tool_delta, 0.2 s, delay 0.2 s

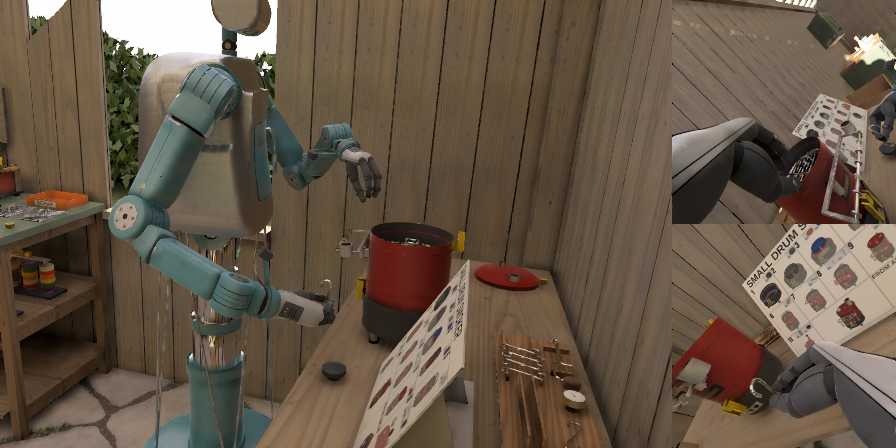R 3 467 1046, 40 19 90, 82 35 -44, 1, tips 15 38 124, 22 54 126, 4 55 125. L 91 286 1285, 25 87 -44, -43 50 75, 21, tips 15 -29 125, 21 -64 125, 4 -65 125. Base. Camera 1401, 2 27 96, 100 -6 0

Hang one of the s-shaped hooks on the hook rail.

R510481550499504505499t501505498i499498499m500498499 L500500500500500500499t500500499i500500500m500500500 B500500500
